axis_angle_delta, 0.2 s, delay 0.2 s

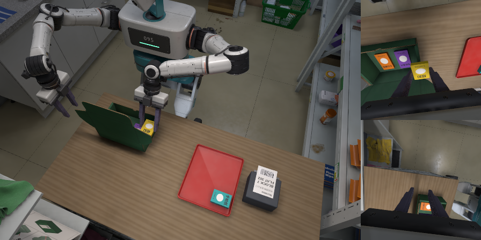R 551 -187 184, -3 -1 -100, -100 1 3, 48. L 477 133 119, 42 0 -91, 0 100 0, 55. Base. Camera 933 464 1004, -50 -20 -84, -36 93 -1

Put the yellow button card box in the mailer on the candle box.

right position: 0.0 0.0 0.0
left position: -0.1 -10.3 0.1; rotation: -0.91 -0.27 -0.33 0.4; gripper: 5.2
